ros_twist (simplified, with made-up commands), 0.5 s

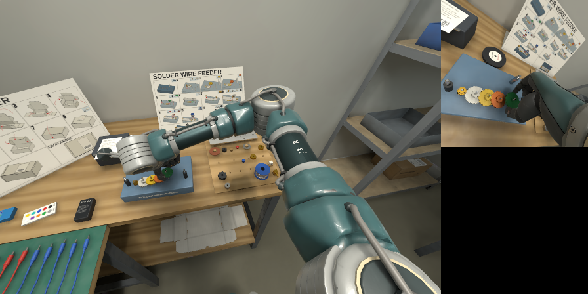R 530 -72 85, 0 0 -100, 81 -59 0, 22, tips 15 21 124, 15 71 126, 7 44 65, -10 42 57, -21 41 52. Base. Head -31 44. Camera 124 -45 553, 61 -37 -70, -52 -86 0

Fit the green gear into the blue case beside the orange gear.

twist: {linear: {x: 0.001, y: 0.000, z: -0.024}, angular: {x: 0.00, y: 0.00, z: 0.00}}
gripper: {position: 0.007}
thumb: {thumb_x: 0.000, thumb_y: 0.000, thumb_z: 0.000}
index: {index_x: 0.000, index_y: 0.000, index_z: 0.000}
middle: {middle_x: 0.000, middle_y: 0.000, middle_z: 0.000}
ring: {ring_x: 0.000, ring_y: 0.000, ring_z: 0.000}
little: {little_x: 0.000, little_y: 0.000, little_z: 0.000}
cmd_vel: {linear: {x: 0.000, y: 0.000}, angular: {z: 0.000}}
head: {pan: 0.00, tilt: 0.00}
